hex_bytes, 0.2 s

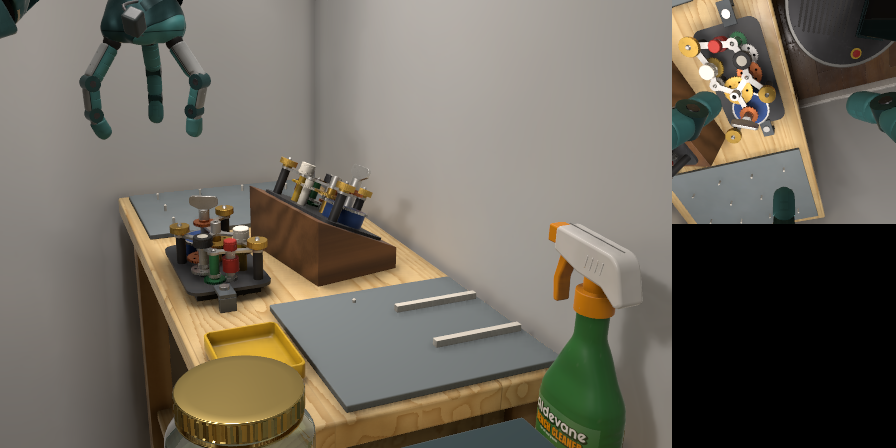R -219 172 882, 0 100 0, -93 0 38, 98, tips 0 -58 153, 50 29 153, -49 29 152. Base. Camera 379, 0 32 95, 100 -1 0

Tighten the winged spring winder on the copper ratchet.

8088057F6800800800534800800800800800800800800800800800800
